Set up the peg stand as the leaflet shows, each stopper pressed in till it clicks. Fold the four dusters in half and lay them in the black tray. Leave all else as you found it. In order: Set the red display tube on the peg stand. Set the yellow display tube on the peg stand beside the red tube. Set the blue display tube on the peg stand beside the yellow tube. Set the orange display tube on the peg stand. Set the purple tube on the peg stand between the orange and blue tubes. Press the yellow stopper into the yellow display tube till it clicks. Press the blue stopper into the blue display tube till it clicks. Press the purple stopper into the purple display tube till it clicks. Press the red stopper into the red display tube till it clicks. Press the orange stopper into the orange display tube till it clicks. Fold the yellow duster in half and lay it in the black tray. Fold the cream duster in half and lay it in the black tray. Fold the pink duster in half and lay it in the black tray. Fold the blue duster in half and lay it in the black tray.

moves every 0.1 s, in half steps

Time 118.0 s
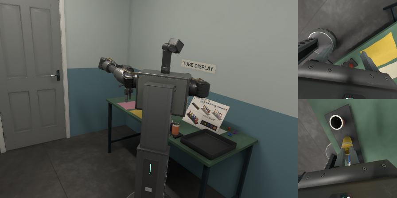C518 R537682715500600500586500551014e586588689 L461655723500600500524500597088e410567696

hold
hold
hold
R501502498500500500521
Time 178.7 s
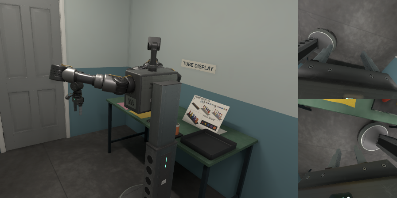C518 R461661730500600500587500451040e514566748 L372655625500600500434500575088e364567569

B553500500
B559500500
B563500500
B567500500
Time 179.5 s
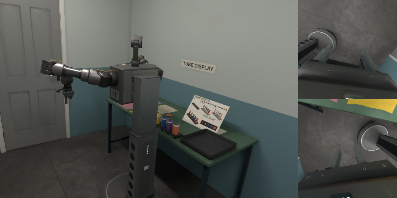C518 R427661770500600500587500451040e479567788 L337656666500600500434500575088e330567609

B577500501
B577500501
B577500500
B576500500
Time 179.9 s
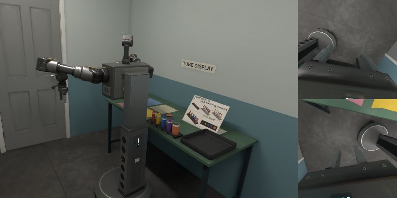C518 R406661794500600500587500451040e458567813 L316656690500600500434500575088e309567633

B574500500
B571500500
B569500500
B565500500
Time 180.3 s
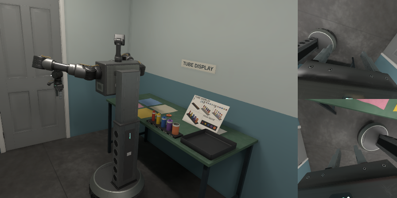C518 R386661817500600500587500451040e439567835 L297656712500600500434500575088e289567655

B561500500
B557500500
B553500500
B546500500
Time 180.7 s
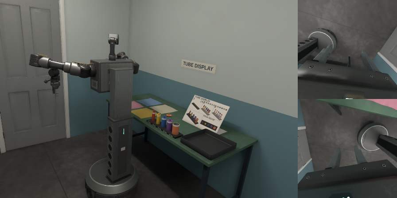C518 R370661835500600500587500451040e423567853 L281656731500600500434500575088e274567674

B541500500
B535500500
B530500500
B523500500
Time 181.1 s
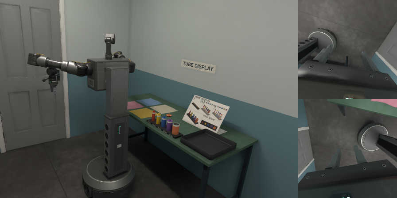C518 R360661847500600500587500451040e413567865 L271656742500600500434500575088e264567685

B516500500
B509500500
hold
B500500496
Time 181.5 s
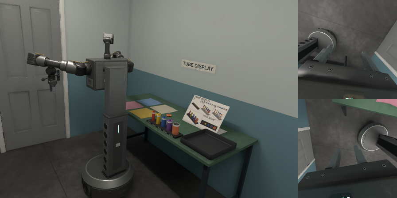C518 R357661850500600500587500451040e410567868 L268656746500600500434500575088e261567689

B499500489
L500500500 B500500481
B500500474
L500500504 B500500467
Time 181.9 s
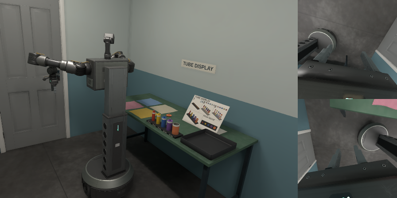C518 R362661851500600500586500448040e416567868 L269656750500600500437500578088e259567695

R502500501 B500500461
R504498500 B500500455
L502500501 B500500449
B500500443
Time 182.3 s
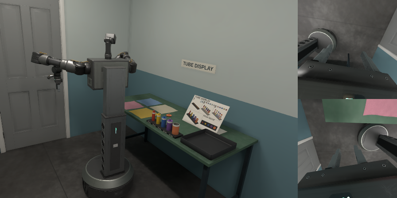C518 R379661858500600500578500437040e434566867 L273656770500600500448500585088e256567716

B500500439
R502500501500502500500 B500500433
L502498501 B500500429
R503500499 B500500426
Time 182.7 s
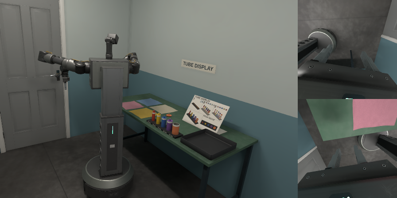C518 R404661862500600500564500423040e460566861 L283656796500600500465500594088e257567746

B500500421
B500500418
B500500415
B500500414
